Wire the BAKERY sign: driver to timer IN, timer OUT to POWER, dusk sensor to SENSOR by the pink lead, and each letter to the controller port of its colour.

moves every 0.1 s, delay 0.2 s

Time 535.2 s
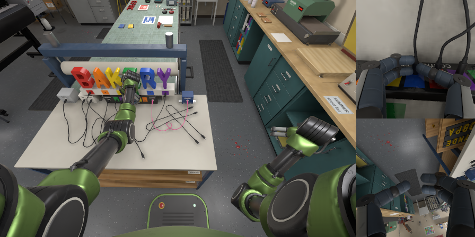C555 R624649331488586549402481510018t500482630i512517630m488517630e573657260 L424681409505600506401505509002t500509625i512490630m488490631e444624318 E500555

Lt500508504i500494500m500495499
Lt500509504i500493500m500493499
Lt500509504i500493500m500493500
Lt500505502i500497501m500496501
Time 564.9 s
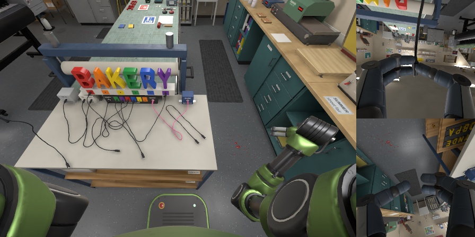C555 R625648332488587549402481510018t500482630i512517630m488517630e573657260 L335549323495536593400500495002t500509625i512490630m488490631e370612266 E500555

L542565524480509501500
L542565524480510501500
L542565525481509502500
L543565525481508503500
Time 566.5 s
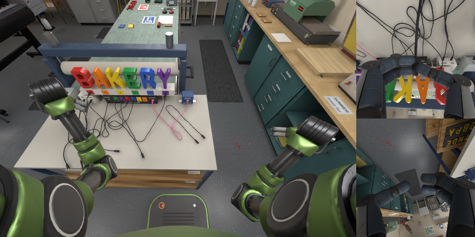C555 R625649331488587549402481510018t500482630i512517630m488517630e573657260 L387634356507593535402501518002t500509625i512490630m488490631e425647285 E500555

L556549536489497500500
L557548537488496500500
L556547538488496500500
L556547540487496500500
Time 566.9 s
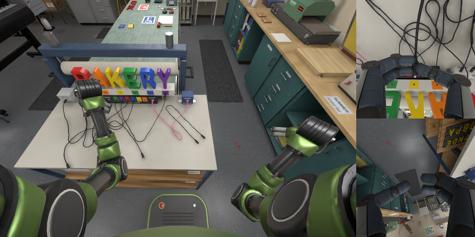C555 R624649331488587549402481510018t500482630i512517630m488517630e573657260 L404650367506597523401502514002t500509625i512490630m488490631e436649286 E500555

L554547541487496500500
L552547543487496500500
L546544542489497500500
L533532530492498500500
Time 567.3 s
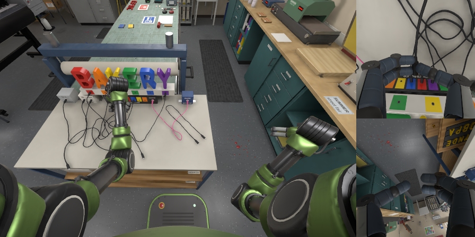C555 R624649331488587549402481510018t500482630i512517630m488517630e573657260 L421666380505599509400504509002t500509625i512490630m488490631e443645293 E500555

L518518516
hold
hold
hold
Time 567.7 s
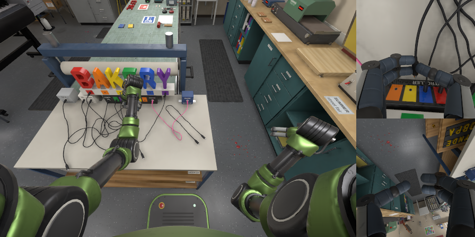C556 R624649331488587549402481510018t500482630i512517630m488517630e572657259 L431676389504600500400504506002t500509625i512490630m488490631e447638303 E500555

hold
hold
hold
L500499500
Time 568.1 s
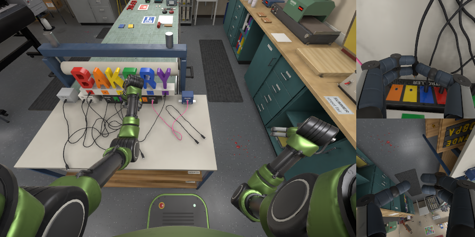C555 R624649331488586549402481510018t500482630i512517630m488517630e573657260 L431676390505600500400505506002t500509625i512490630m488490631e448638304 E500555

hold
L500499501
hold
hold
hold
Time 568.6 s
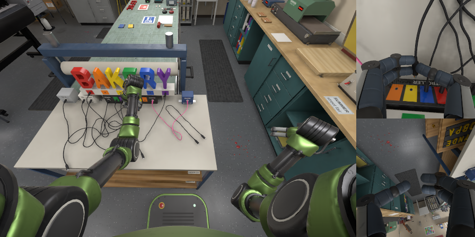C555 R624649331488586549402481510018t500482630i512517630m488517630e573657260 L431676390505600500400505506002t500509625i512490630m488490631e448638304 E500555

hold
L503507507499499500500
L507514514498499500500
L507514514
hold
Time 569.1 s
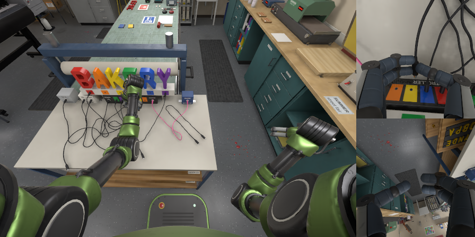C555 R624649331488586549402481510018t500482630i512517630m488517630e573657260 L432677391505600500400505506002t500509625i512490630m488490631e448637305 E500555

L501503503
hold
hold
hold
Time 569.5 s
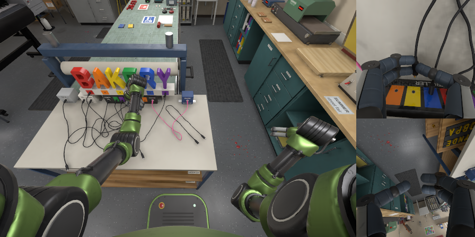C555 R624649331488587549402481510018t500482630i512517630m488517630e573657259 L433680394505600498400505505002t500509625i512490630m488490631e448634308 E500555

hold
hold
hold
hold
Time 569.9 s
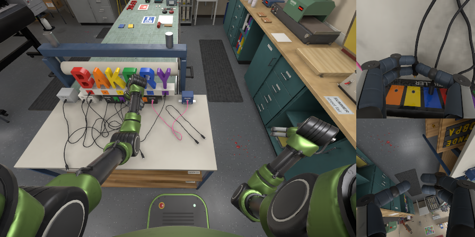C555 R624649331488586549402481510018t500482630i512517630m488517630e573657260 L433680394505600498400505505002t500509625i512490630m488490631e448634308 E500555

hold
hold
hold
hold
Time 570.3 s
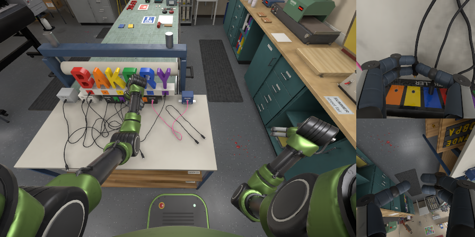C555 R624649331488586549402481510018t500482630i512517630m488517630e573657260 L433680394505600498400505505002t500509625i512490630m488490631e448634308 E500555

hold
hold
hold
hold
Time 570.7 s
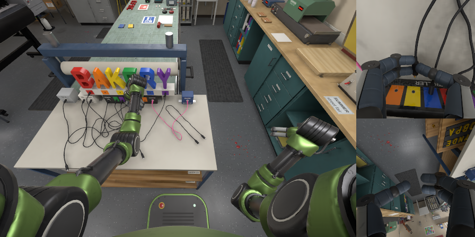C555 R624649331488586549402481510018t500482630i512517630m488517630e573657260 L433680394505600498400505505002t500509625i512490630m488490631e448634308 E500555

hold
hold
L500500508502501499500
L501500516504502499500
L501500523506502499500
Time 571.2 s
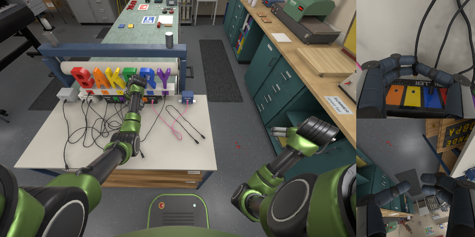C555 R624649331488586549402481510018t500482630i512517630m488517630e573657260 L433680394505600498400505505002t500509625i512490630m488490631e448634308 E500555

L501500524506502500500
L501500521
L500500516
L500499512
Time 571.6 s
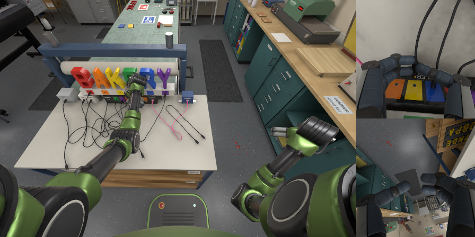C555 R624649331488586549402481510018t500482630i512517630m488517630e573657260 L434681400505600503400505508002t500509625i512490630m488490631e448631311 E500555

L500499509
L500498508
L500498508
L500497508
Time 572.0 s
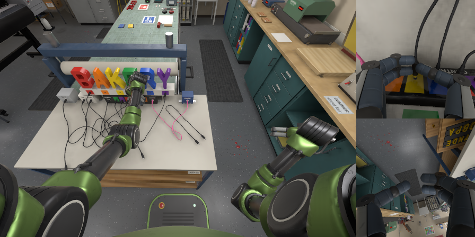C555 R624649331488586549402481510018t500482630i512517630m488517630e573657260 L434681405505600505400505508002t500509625i512490630m488490631e448627315 E500555

L500497508
L500497507
hold
hold
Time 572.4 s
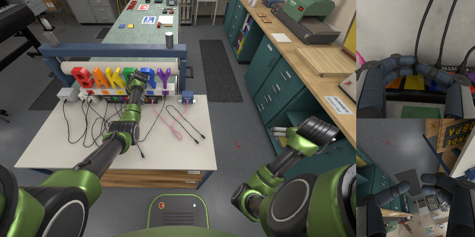C555 R624649331488586549402481510018t500482630i512517630m488517630e573657260 L434681408505600504400505508002t500509625i512490630m488490631e449625317 E500555

hold
hold
hold
L500496505
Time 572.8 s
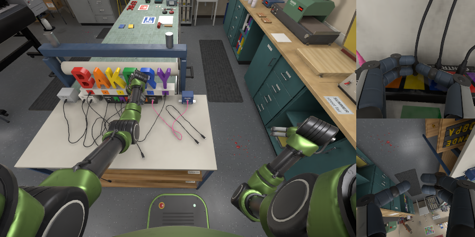C555 R624649331488586549402481510018t500482630i512517630m488517630e573657260 L434681408505600504400505508002t500509625i512490630m488490631e449624318 E500555

L500496506
L500496507
hold
hold
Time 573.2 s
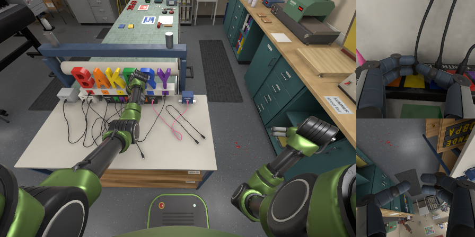C555 R624649331488586549402481510018t500482630i512517630m488517630e573657260 L434681409505600505400505508002t500509625i512490630m488490631e449624318 E500555

hold
hold
hold
hold
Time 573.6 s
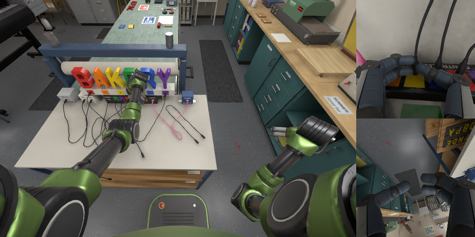C555 R624649332488586549402481510018t500482630i512517630m488517630e573657261 L434681409505600505400505508002t500509625i512490630m488490631e449623319 E500555

L500497502
L500498498
Lt500489493i500511493m500513492
L500498498t500499500i500501498m500502497
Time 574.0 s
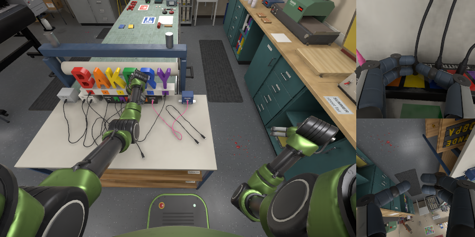C555 R624649332488586549402481510018t500482630i512517630m488517630e573657261 L434681409505600505400505508002t500509625i512490630m488490631e449624319 E500555

Lt500508504i500494501m500495500
L500499498t500509505i500493501m500494500
Lt500509504i500493500m500493500
Li500497500m500496500
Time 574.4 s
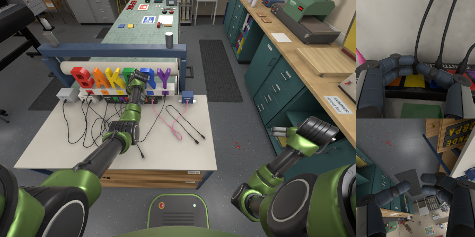C555 R624649331488587549402481510018t500482630i512517630m488517630e573657260 L434680408505600505400505508005t500511626i512489630m488488630e449625317 E500555

Lt500501500m500499500
hold
hold
hold
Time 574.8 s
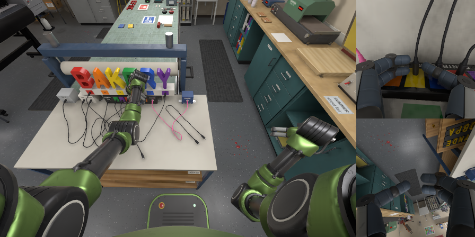C555 R624649331488586549402481510018t500482630i512517630m488517630e573657260 L434681408505600505400505508019t500519630i512483630m488483630e448625317 E500555

hold
hold
hold
hold
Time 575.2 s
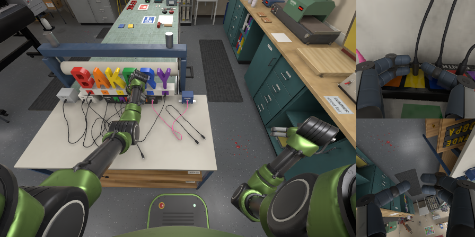C555 R624649331488586549402481510018t500482630i512517630m488517630e573657260 L434681408505600505400505508018t500518630i512483630m488483630e449625317 E500555

hold
hold
hold
hold
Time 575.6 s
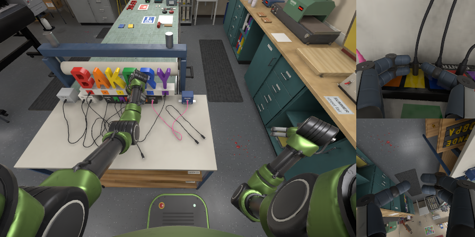C555 R624649331488586549402481510018t500482630i512517630m488517630e573657260 L434681408505600505400505508018t500518630i512483630m488483630e449625317 E500555

hold
hold
hold
hold
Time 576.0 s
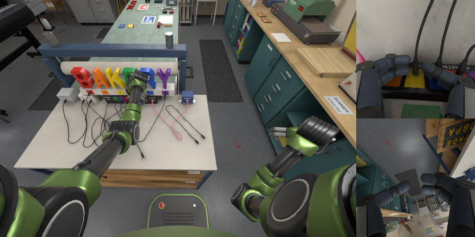C555 R624649331488586549402481510018t500482630i512517630m488517630e573657260 L434681408505600505400505508018t500518630i512483630m488483630e448625317 E500555

hold
hold
hold
hold
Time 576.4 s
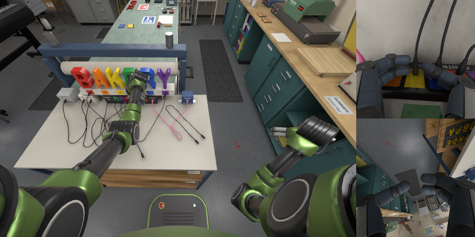C555 R624649331488586549402481510018t500482630i512517630m488517630e573657260 L434681408505600505400505508018t500518630i512483630m488483630e448625317 E500555

hold
hold
hold
hold
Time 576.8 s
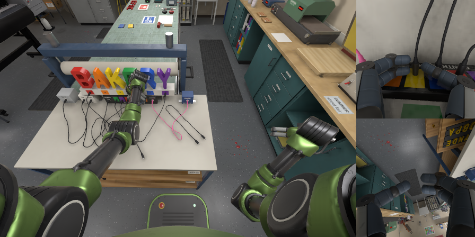C555 R624649331488586549402481510018t500482630i512517630m488517630e573657260 L434681408505600505400505508018t500518630i512483630m488483630e448625317 E500555

hold
hold
hold
hold
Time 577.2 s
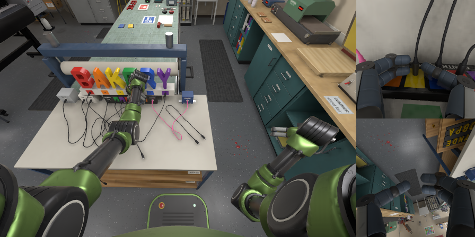C555 R624649331488586549402481510018t500482630i512517630m488517630e573657260 L434681408505600505400505508018t500518630i512483630m488483630e448625317 E500555

hold
hold
hold
hold
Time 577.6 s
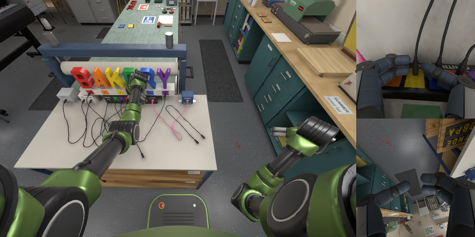C555 R624649331488586549402481510018t500482630i512517630m488517630e573657260 L434681408505600505400505508018t500518630i512483630m488483630e448625317 E500555

hold
hold
hold
hold
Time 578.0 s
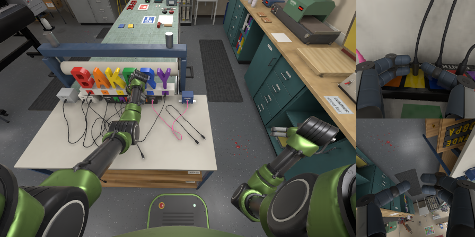C555 R624649331488586549402481510018t500482630i512517630m488517630e573657260 L434681408505600505400505508018t500518630i512483630m488483630e448625317 E500555

hold
hold
hold
hold
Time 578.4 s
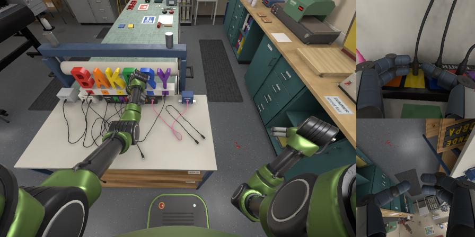C555 R624649331488586549402481510018t500482630i512517630m488517630e573657260 L434681408505600505400505508018t500518630i512483630m488483630e448625317 E500555

hold
hold
hold
hold
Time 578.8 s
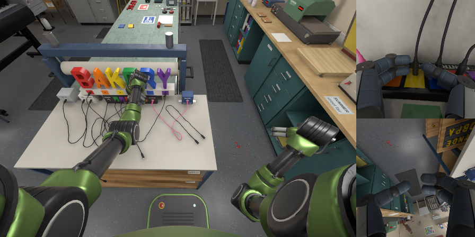C555 R624649331488586549402481510018t500482630i512517630m488517630e573657260 L434681408505600505400505508018t500518630i512483630m488483630e448625317 E500555

hold
hold
hold
hold
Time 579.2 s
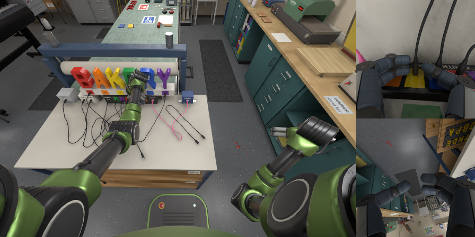C555 R624649331488586549402481510018t500482630i512517630m488517630e573657260 L434681408505600505400505508018t500518630i512483630m488483630e448625317 E500555

hold
hold
hold
hold
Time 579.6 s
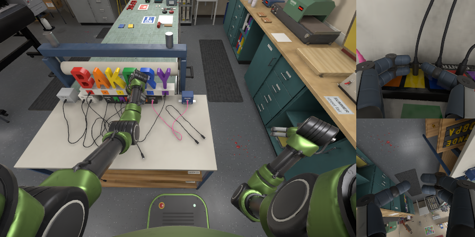C555 R624649331488586549402481510018t500482630i512517630m488517630e573657260 L434681408505600505400505508018t500518630i512483630m488483630e448625317 E500555

hold
hold
hold
hold
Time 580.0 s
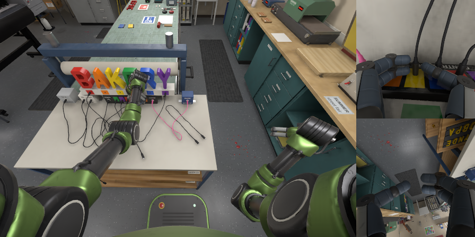C555 R624649331488586549402481510018t500482630i512517630m488517630e573657260 L434681408505600505400505508018t500518630i512483630m488483630e448625317 E500555

hold
hold
hold
hold
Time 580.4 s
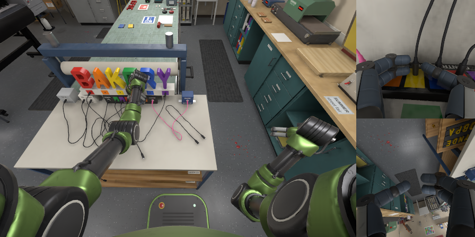C555 R624649331488586549402481510018t500482630i512517630m488517630e573657260 L434681408505600505400505508018t500518630i512483630m488483630e448625317 E500555

hold
hold
hold
hold
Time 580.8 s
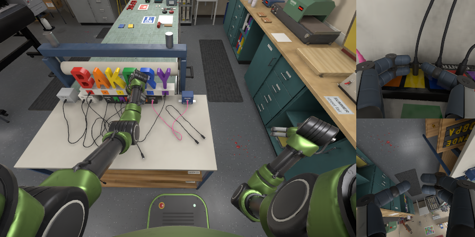C555 R624649331488586549402481510018t500482630i512517630m488517630e573657260 L434681408505600505400505508018t500518630i512483630m488483630e448625317 E500555

hold
hold
hold
hold
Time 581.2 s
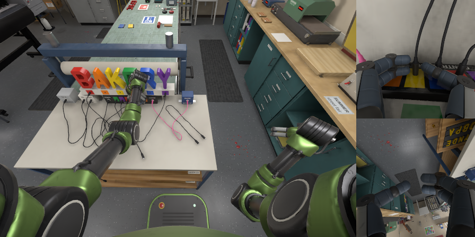C555 R624649331488586549402481510018t500482630i512517630m488517630e573657260 L434681408505600505400505508018t500518630i512483630m488483630e448625317 E500555

hold
hold
hold
hold
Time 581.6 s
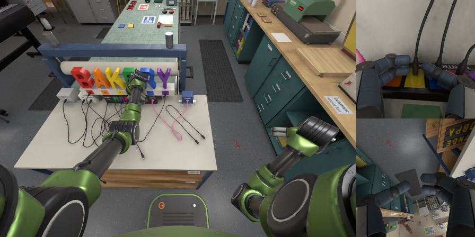C555 R624649331488586549402481510018t500482630i512517630m488517630e573657260 L434681408505600505400505508018t500518630i512483630m488483630e448625317 E500555

hold
hold
hold
hold
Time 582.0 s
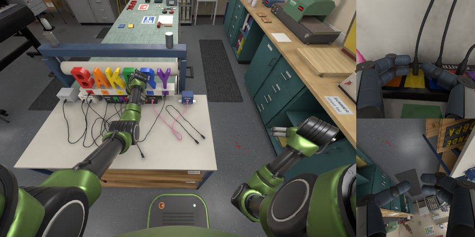C555 R624649331488586549402481510018t500482630i512517630m488517630e573657260 L434681408505600505400505508018t500518630i512483630m488483630e448625317 E500555

hold
hold
hold
hold
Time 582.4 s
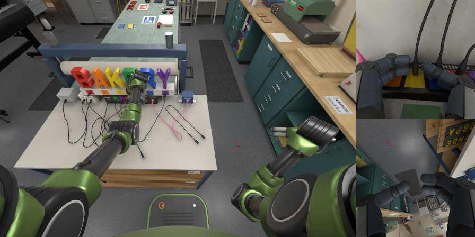C555 R624649331488586549402481510018t500482630i512517630m488517630e573657260 L434681408505600505400505508018t500518630i512483630m488483630e448625317 E500555

hold
hold
hold
hold
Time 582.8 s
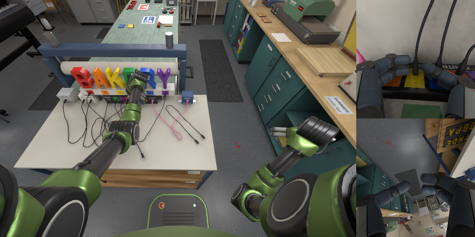C555 R624649331488586549402481510018t500482630i512517630m488517630e573657260 L434681408505600505400505508018t500518630i512483630m488483630e448625317 E500555

L499490495
L497481489t500503500i500497500m500497500
L491476473500502500500
L485476457500503500500m500497500
